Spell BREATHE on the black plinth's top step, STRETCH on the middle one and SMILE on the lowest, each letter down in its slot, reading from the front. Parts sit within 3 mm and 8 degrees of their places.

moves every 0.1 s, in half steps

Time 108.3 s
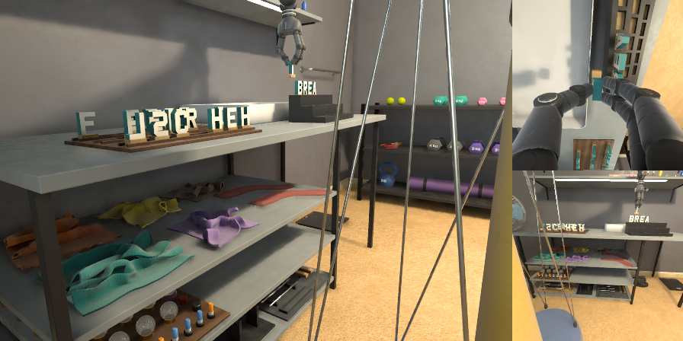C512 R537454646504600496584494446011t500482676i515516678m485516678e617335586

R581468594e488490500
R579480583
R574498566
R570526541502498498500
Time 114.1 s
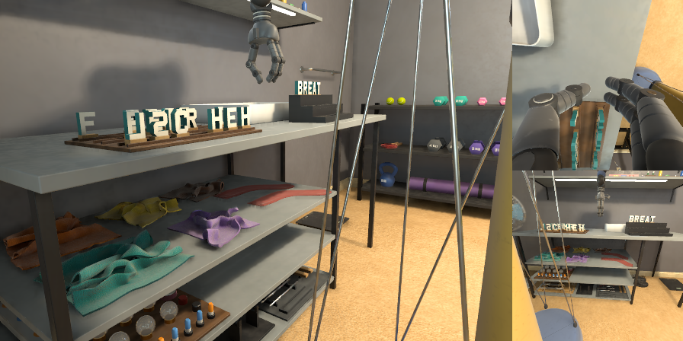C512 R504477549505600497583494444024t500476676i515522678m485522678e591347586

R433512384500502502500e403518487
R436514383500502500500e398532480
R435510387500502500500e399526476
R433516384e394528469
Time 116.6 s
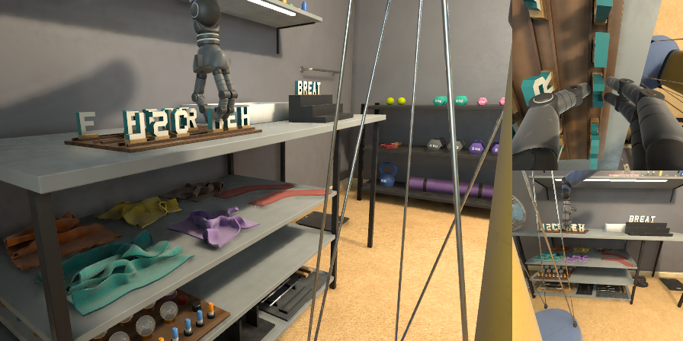C512 R469505485504600497581495441024t500476676i515522678m485522678e530374560

R500500498
hold
R500498498
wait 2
Rt500504500i500495500m500495500
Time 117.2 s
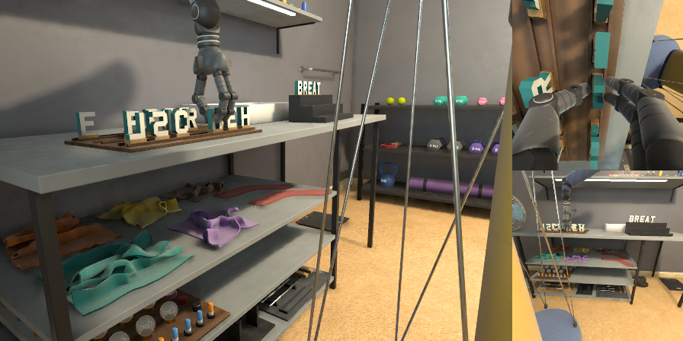C512 R469506485504600497581495441023t500476676i515522678m485522678e531375560

hold
Rt500504500i500495500m500495500
Rt500504500i500495500m500494500
Rt500504500i500495500m500494500
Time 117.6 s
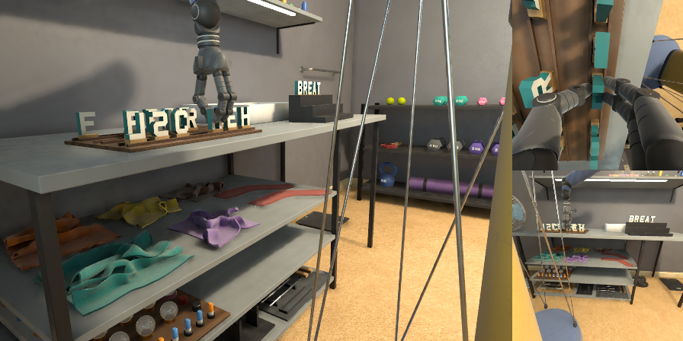C512 R469506485504600497581495441013t500481677i515517678m485516679e531375560

Rt500501500i500499500m500499500
Rt500505498i500497498m500497498
Rt500509496i500494497m500493497
Rt500512495i500491496m500491496
Rt500511496
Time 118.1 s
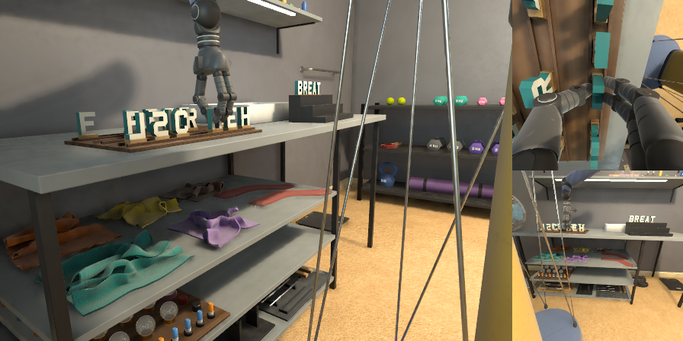C512 R469506485504600497581495441011t500482676i515516678m485516678e531375560

R500490498t500511496i500491497m500490496
R500478498m500491497
R502454498e501466508
R504426503
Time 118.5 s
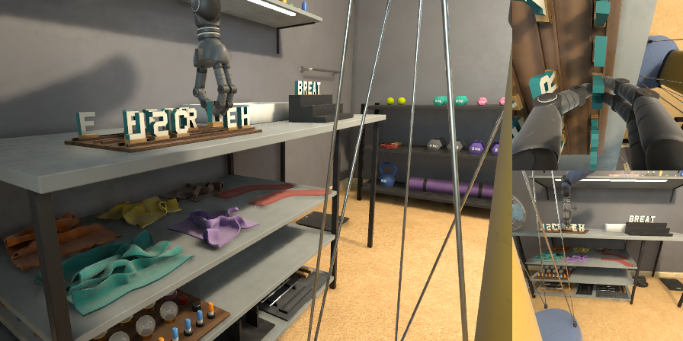C512 R469499485504600497581495441011t500482676i515516678m485516678e531371561

R506406513
R513398527
R524408549
R538428570
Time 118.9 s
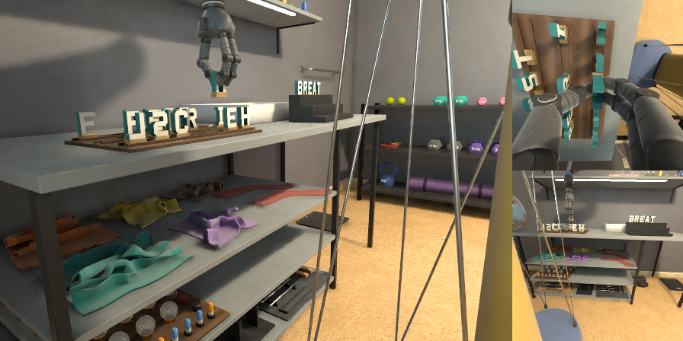C512 R473479494503600497581496441011t500482676i515516678m485516678e538357567

R549452588e587458546
R557466604e599460546
R562476609498498498500
R564482609
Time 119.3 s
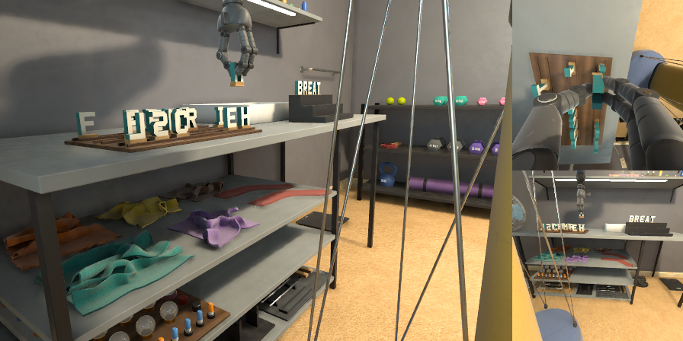C512 R485473517504600496581495442011t500482676i515516678m485516678e559349578

R566486609
R566486607e607480527
R568486608502498498500e604480523
R568486610e607486517
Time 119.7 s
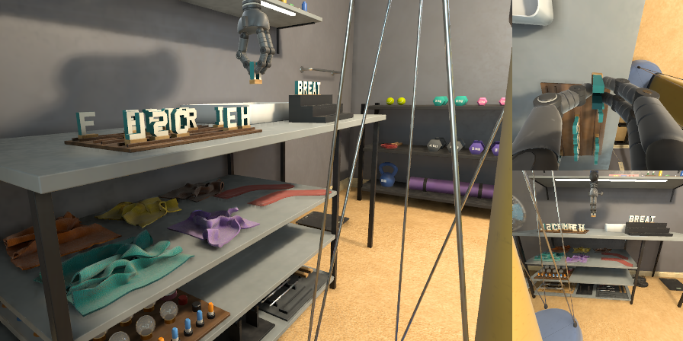C512 R499470542504600497582495443011t500482676i515516678m485516678e583345585

R568486610e605484513
R568486608
R568484610500498500500
R568484608
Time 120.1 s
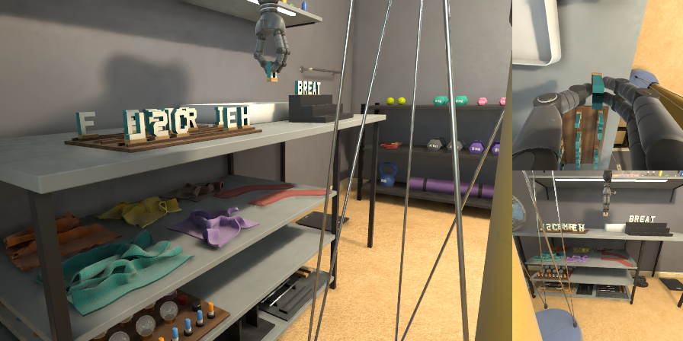C512 R514468566504600496582495444011t500482676i515516678m485516678e606342587

R568484610e582488496
R566484607502498498500e570486496
R564480607e562490493
R566480607e560494492
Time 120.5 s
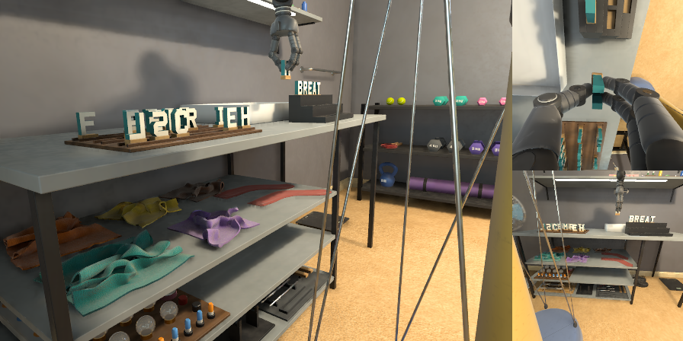C512 R527465591504600496583495445011t500482676i515516678m485516678e622339586

R568482608e554502491
R566476609502498498500e542492493
R566482607e534494494
R564478609e527492495
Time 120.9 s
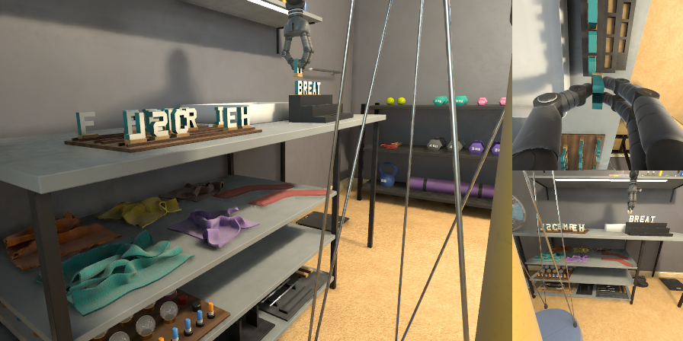C512 R542461615504600497584495445011t500482676i515516678m485516678e633337584

R566482607e517500497
R566480609502498498500e506500499
R566484607e500498500
R566484609e489500502
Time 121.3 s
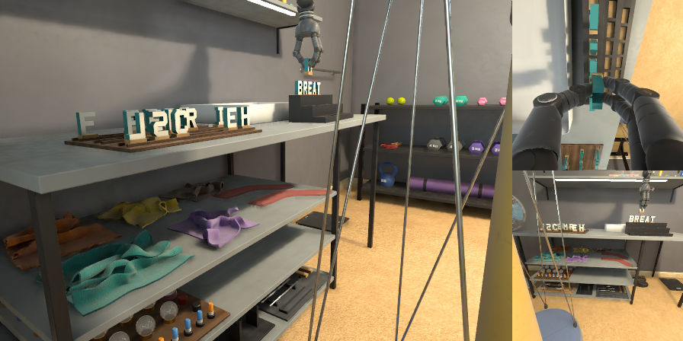C512 R556458640504600496584494446011t500482676i515516678m485516678e636337583

R565484611e475504506
R563488611502498500500e464506508
R561500604e452512510
R557510600e437520513
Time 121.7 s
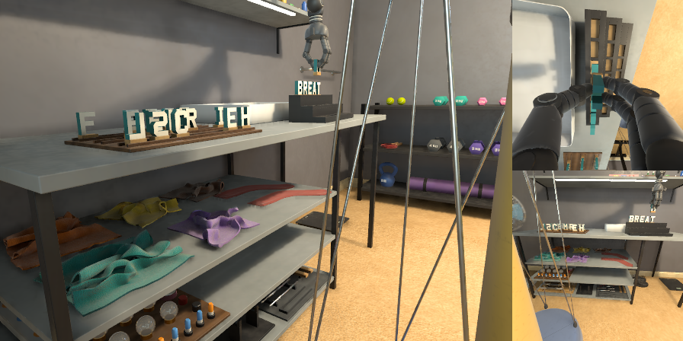C512 R569458664504600496585495447011t500482676i515516678m485516678e631337584

R548524584
R535540557
R519560528
R505570507504498499500
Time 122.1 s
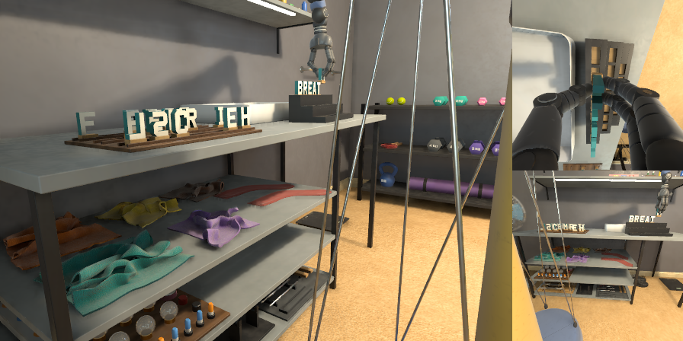C512 R576468676504600496585495447011t500482676i515516678m485516678e621343586

R497566493
R496548489502500498500
R496526491
hold
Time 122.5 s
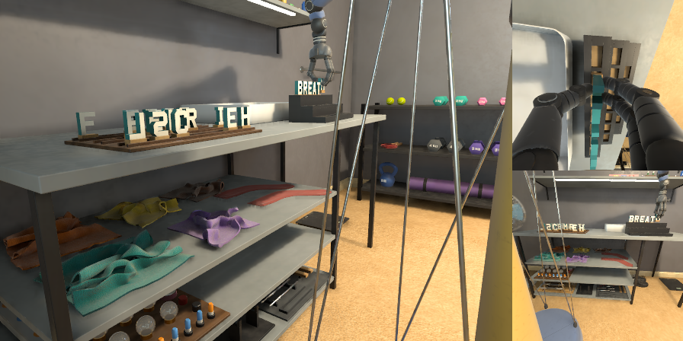C512 R575478675505600497585494447011t500482676i515516678m485516678e618349586

hold
hold
hold
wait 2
R499496494
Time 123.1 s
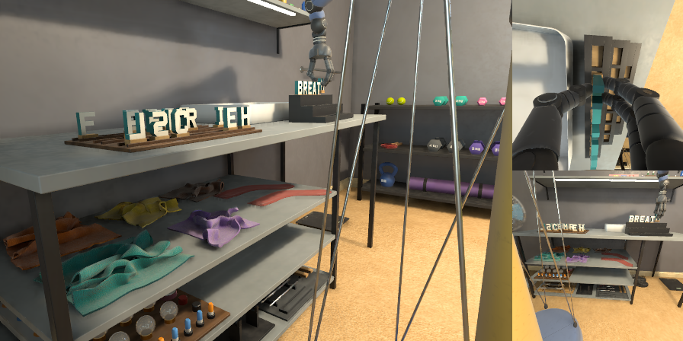C512 R575478675505600497585495447011t500482676i515516678m485516678e618349586

hold
hold
hold
R503498494502500502500
R505502495503498505500
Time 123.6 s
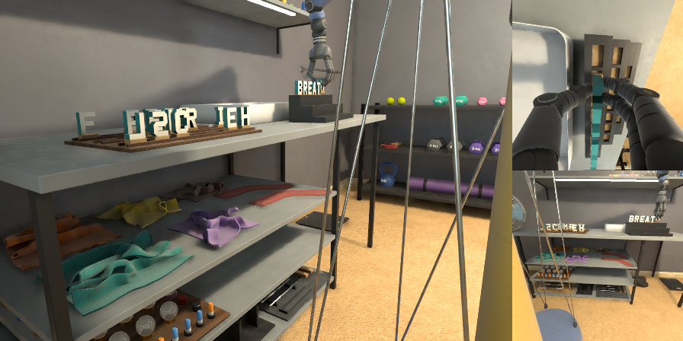C512 R575478675504600498585495447011t500482676i515516678m485516678e619349586

R505504495
R503502494
R501504496
R501508496
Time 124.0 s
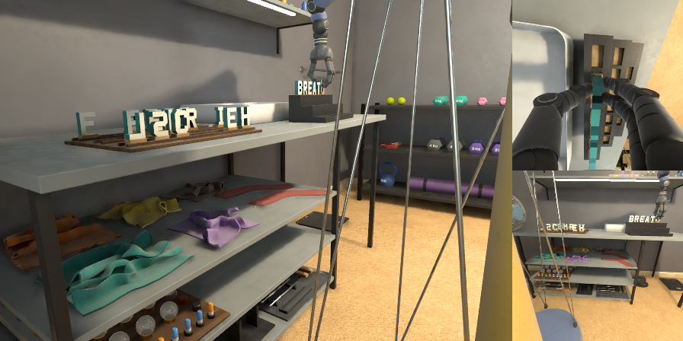C512 R575480675503600498585497448011t500482676i515516678m485516678e621350586

R501512496
R501510496
R501504496
hold
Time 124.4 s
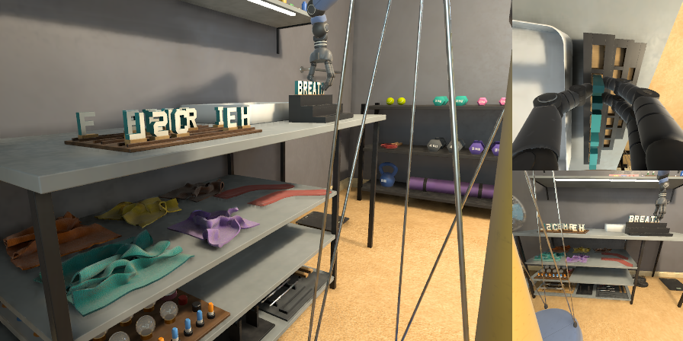C512 R575483675503600498585497448011t500482676i515516678m485516678e620351586

hold
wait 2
Rt500508497i500494498m500493497
Rt500503499i500498499m500498499
Rt500499500i500501500m500501500
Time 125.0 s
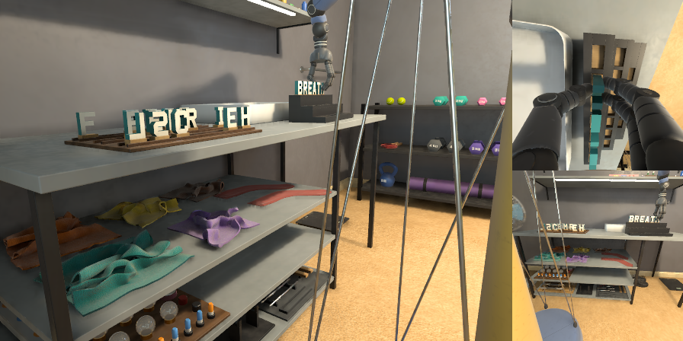C512 R575483675503600498585497448012t500482676i515516678m485516678e620351586

Rt500498500i500502500m500502500
Rt500497500i500503500m500503500
Rt500496500i500504500m500504500
Rt500497500i500504500m500505500
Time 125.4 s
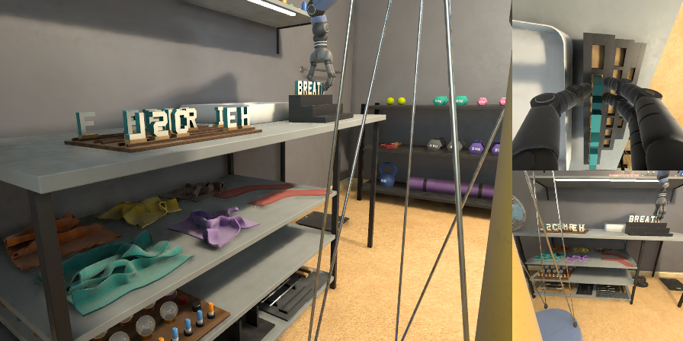C512 R575483675503600498585497448020t500477676i515520678m485520678e620351586

hold
R501492494m500502500
R501476494i500501500
R501456496
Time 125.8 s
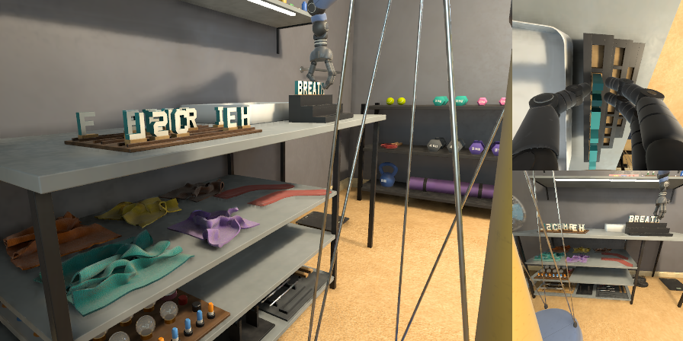C512 R575480675503600499585497448023t500477676i515522678m485523678e621350586

R497432491
R493420482
R478426466
R461446448
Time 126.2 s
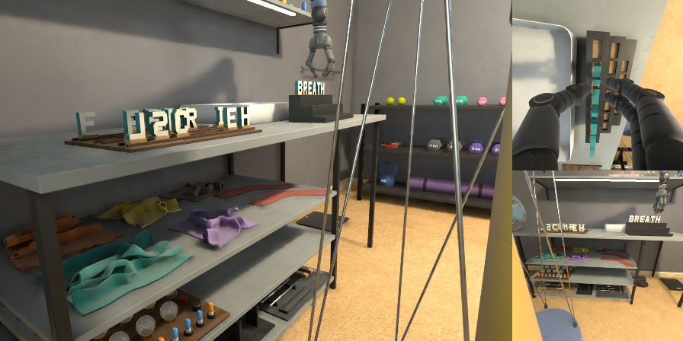C512 R572465670502600499585498448023t500477676i515522678m485523678e628343585

R436468428498502500500
R421484411e496492501
R410496399e487494502
R408502398
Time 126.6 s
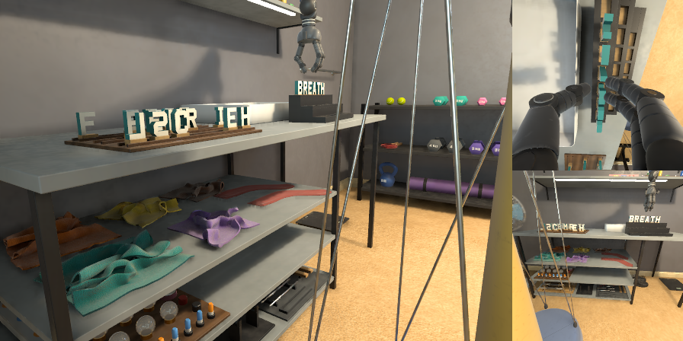C512 R555463651503600499585497447023t500477676i515522678m485523678e631339585

R409508396498502500500
R408512398
R410512401
R412514401
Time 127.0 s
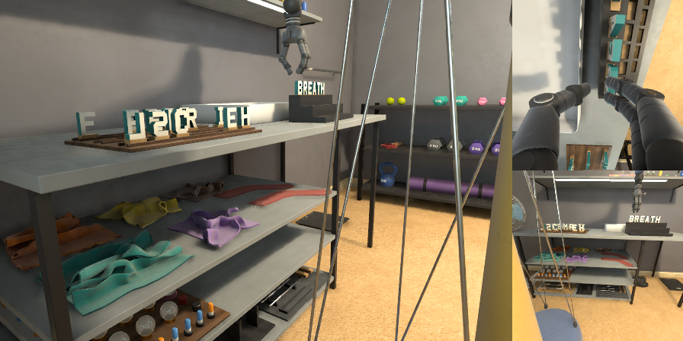C512 R536466630503600499584497446023t500477676i515522678m485523678e626341585

R408516398498502500500
R408518398e433508508
R410518401e430504506
R412518401
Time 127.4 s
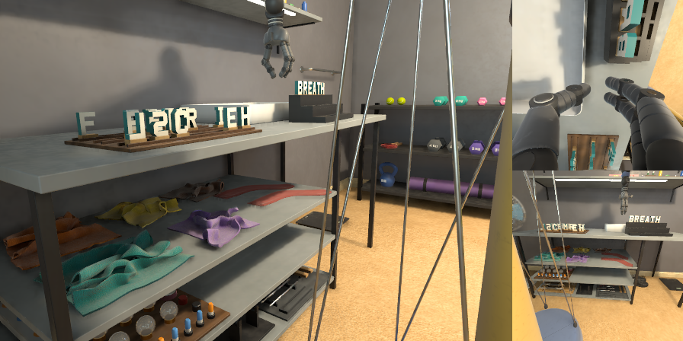C512 R517470608504600499584496446023t500477676i515522678m485523678e613343587

R412520401500502502500
R414526399
R414526399e417522497
R414526399498502500500
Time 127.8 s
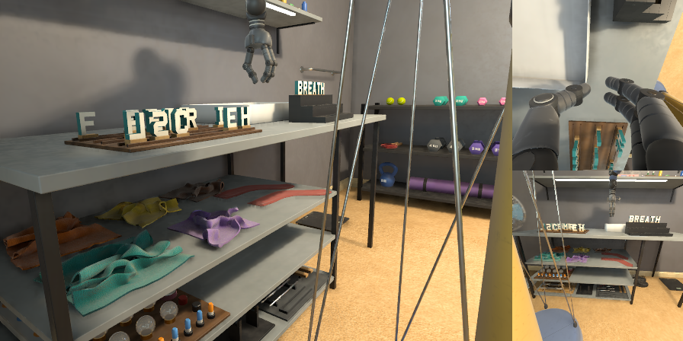C512 R499476587504600498583496445023t500477676i515522678m485523678e597347586

R414522399
R412518399
R412510401e407520483
R410506399500502502500e406518479
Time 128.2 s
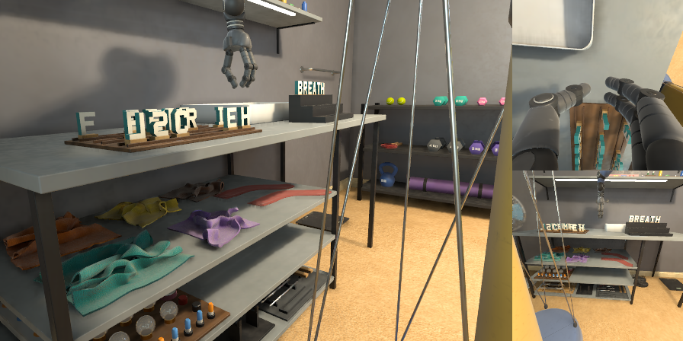C512 R480480565504600498583495444023t500477676i515522678m485523678e577351583

R410504401e403520475
R410506401e402520470
R410508401500502500500e397524463
R408504402e396524457
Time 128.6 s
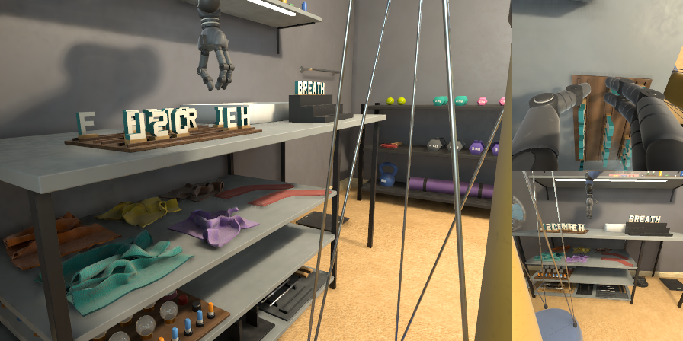C512 R460482544504600498582495442023t500477676i515522678m485523678e555355576

R408504402e401518454
R410506401
R410506401
R410506401500502500500
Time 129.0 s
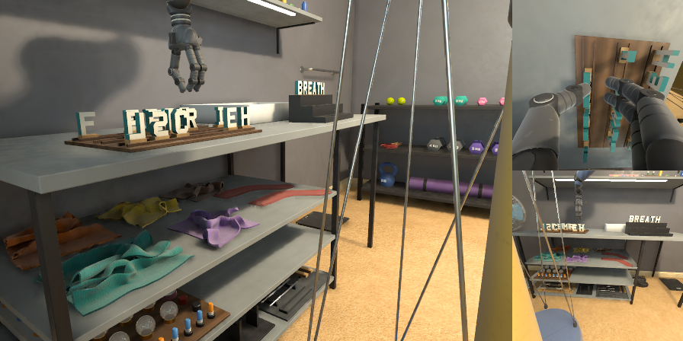C512 R441484522505600497581495442023t500477676i515522678m485523678e533359564

R410510401
R410510403e404520424
R408514402e405504418
R411516405e404492412
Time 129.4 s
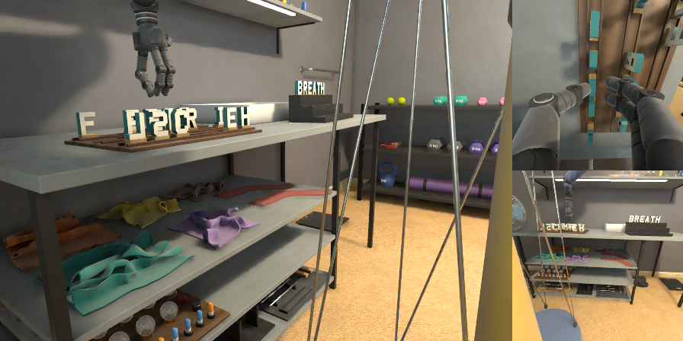C512 R421488501505600497581494442023t500477676i515522678m485523678e511362547

R425518418502502502500e419502418
R439520434e439516430
R461522456500500502500
R480520476
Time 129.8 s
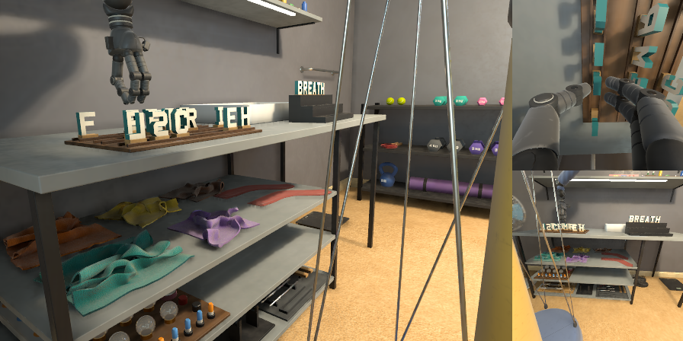C512 R410492489505600497581494441023t500477676i515522678m485523678e498364532

R494512491
hold
hold
hold
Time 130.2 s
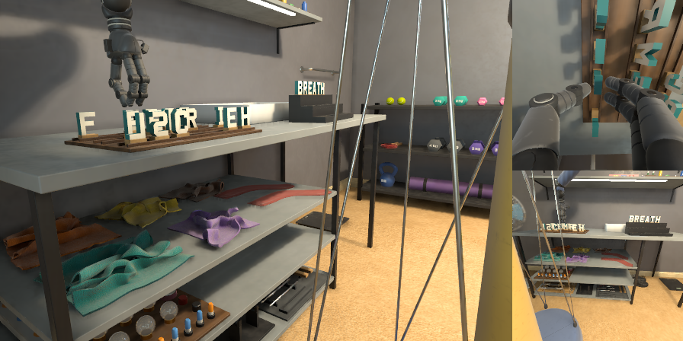C512 R410494488504600497581495441023t500477676i515522678m485523678e497365531

hold
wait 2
R502498498
hold
hold
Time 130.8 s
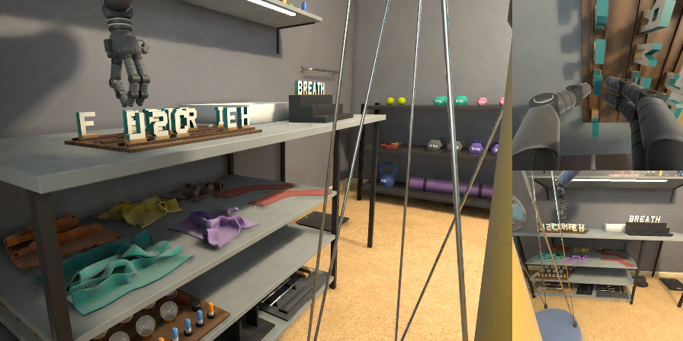C512 R410494488504600497581495441023t500477676i515522678m485523678e497365531

hold
R501502494
R501508492
R501518494
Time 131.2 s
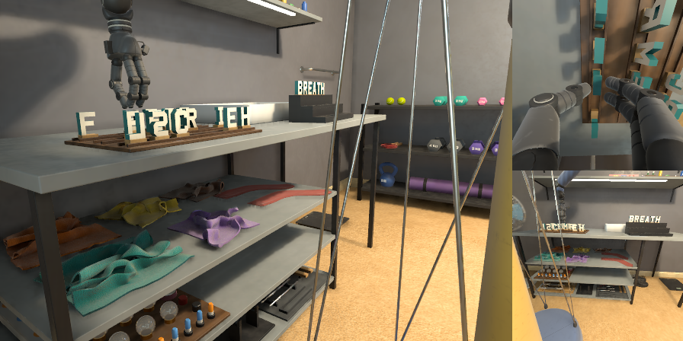C512 R410495488504600497581495441023t500477676i515522678m485523678e497366531

R501524496
R502524498
R502518498
R501508496
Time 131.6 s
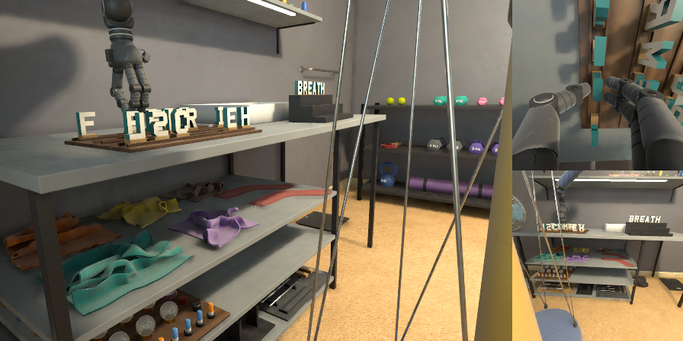C512 R410500488504600497581494441023t500477676i515522678m485523678e497369529

hold
hold
R500498498
Rt500504500i500496500m500495500
Ri500495500m500494500
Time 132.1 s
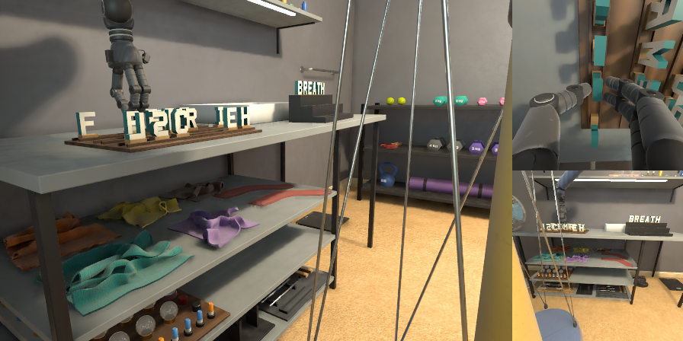C512 R410500488504600497581495441020t500479676i515521678m485520678e497369529

Rt500504500i500495500m500494500
Rt500504500i500495500m500494500
Rt500504500i500495500m500494500
Rt500501499i500499499m500498499
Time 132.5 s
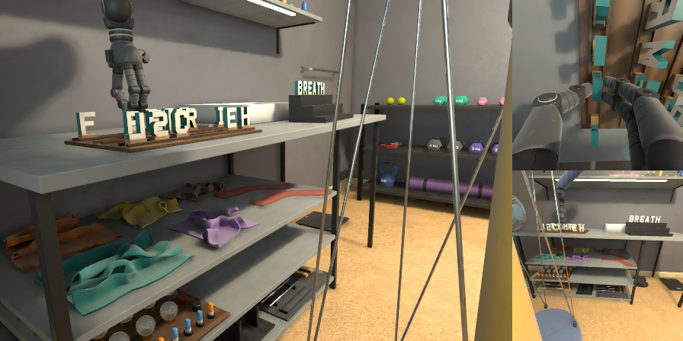C512 R410500488504600497581495441013t500481677i515516679m485516679e497369529

Rt500505498i500497498m500496498
Rt500510496i500494497m500493496
R500496498t500512495i500492497m500491496
R501486496i500492497
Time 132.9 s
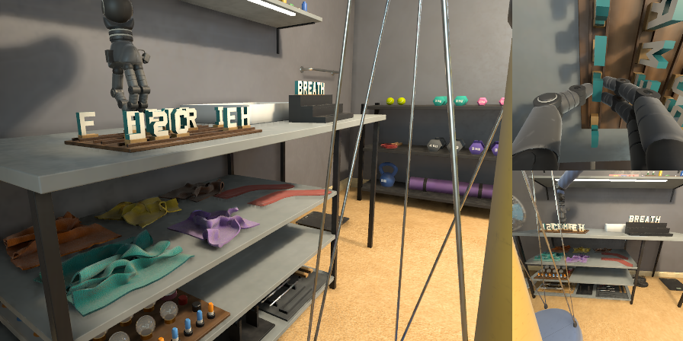C512 R410500488504600497581495441011t500482676i515516678m485515678e497369529

R503470496i500491497
R509444497m500491497
R518422499e508450524
R539412499e518418536
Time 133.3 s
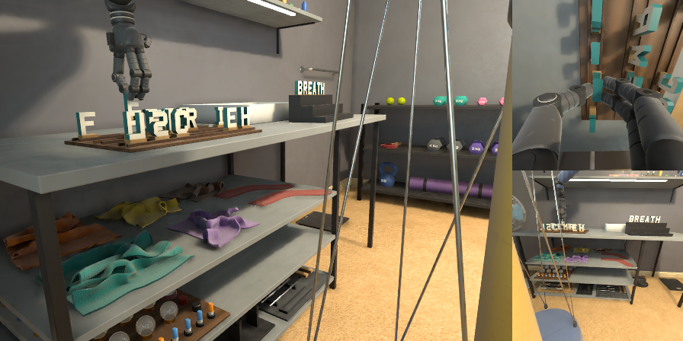C512 R413487488504600497581495441011t500482676i515516678m485515678e499362534

R561414499e530418546
R589430504e554446562
R612450512e569466571
R622470522e584480576
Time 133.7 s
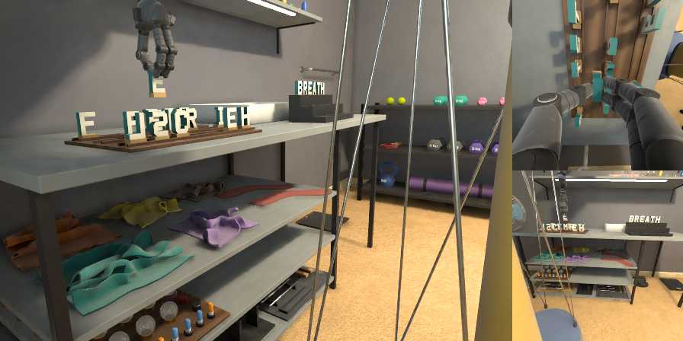C512 R433474490503600498581496441011t500482676i515516678m485515678e510348547

R624482532e590492575
R624494545e593498571
R617494560e599490569
R609494572499498496500e602492565
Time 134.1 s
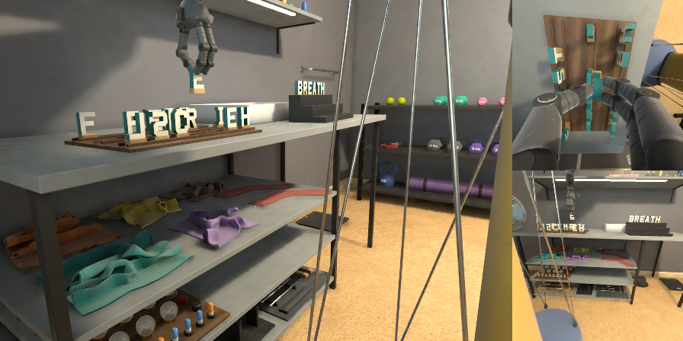C512 R458472502503600497581496441011t500482676i515516678m485515678e531345564

R597486584e607488560
R586482597e610480556
R575478603e607476548
R568478606500498498500e606478541
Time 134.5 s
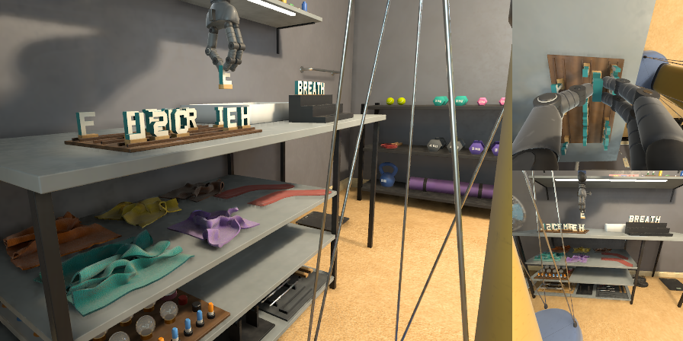C512 R476469524504600497581495442011t500482676i515516678m485515678e554341576

R562476609e603478535
R559472614e599476528
R556470616e595478523
R553470615500498500500e585480515
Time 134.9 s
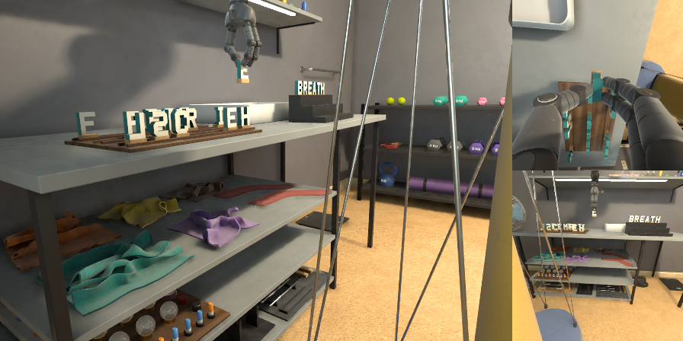C512 R488463550504600497582495443011t500482676i515516678m485515678e576335583

R553474611e581484512
R553472615e577486510
R553474613e568488506
R555474611502498498500e562488503
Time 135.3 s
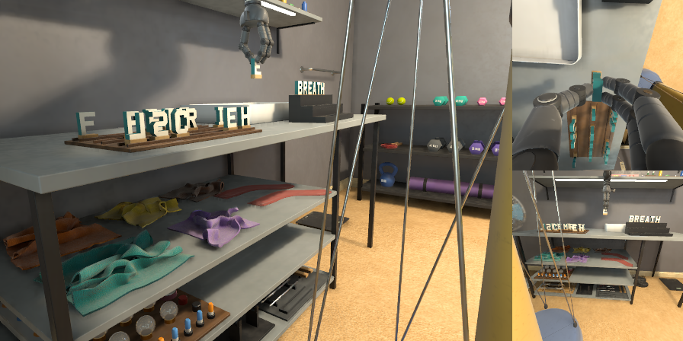C512 R499458576504600496583495444011t500482676i515516678m485515678e594331586

R557472614e557492502
R561476613e553496501
R563476613e547494500
R566480609e541496499
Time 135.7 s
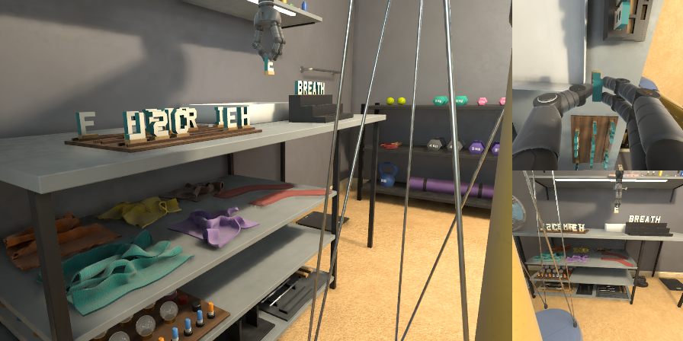C512 R512454601504600497583495444011t500482676i515516678m485515678e607329586

R566478609502498500500e535496498
R568482606e533498498
R568482606
R572482606502500498500
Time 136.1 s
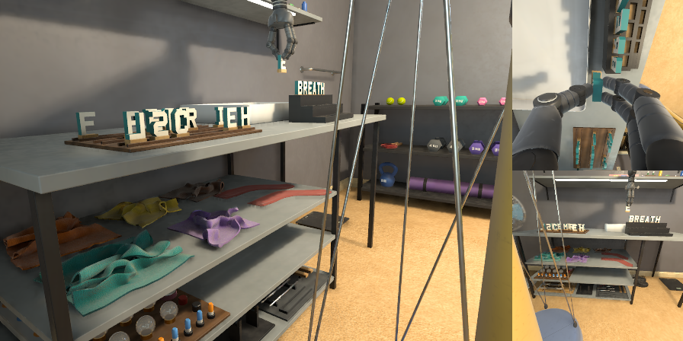C512 R526450626504600496584495445011t500482676i515516678m485515678e616328586

R573484604502498498500
R573486602e502502500
R577486603e494500501
R577486601
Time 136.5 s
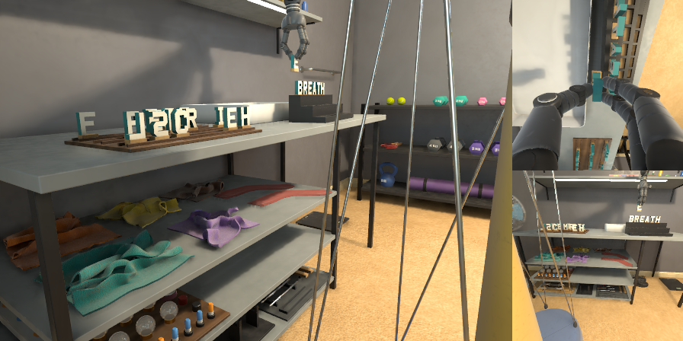C512 R542448649504600496584495446011t500482676i515516678m485515678e619327585

R579490602
R582494600502498498500
R582496598
R587502595
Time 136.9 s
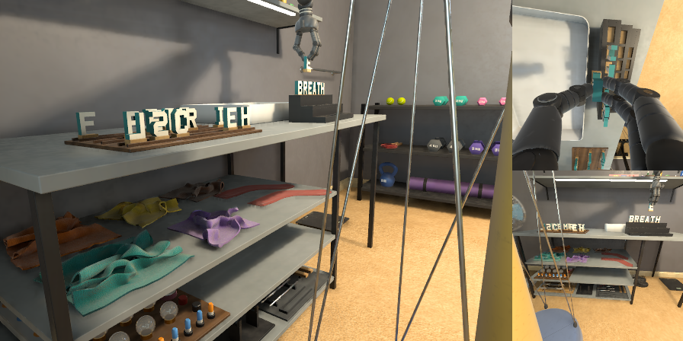C512 R560448672504600496584495447011t500482676i515516678m485515678e615330586

R590508589
R585518572
R574532552
R561552525502498498500
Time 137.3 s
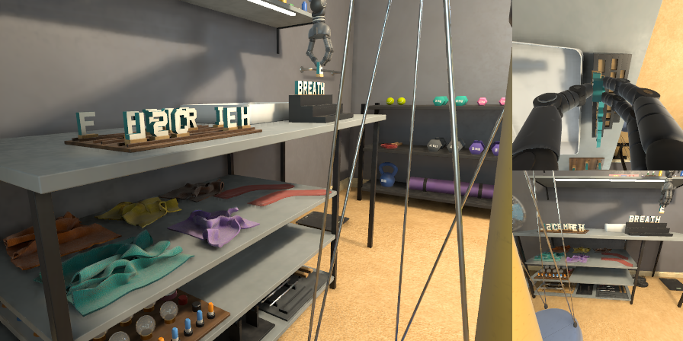C512 R577454688504600496584495447011t500482676i515516678m485515678e606338587

R544566504
R526572488
R513568484
R505550485
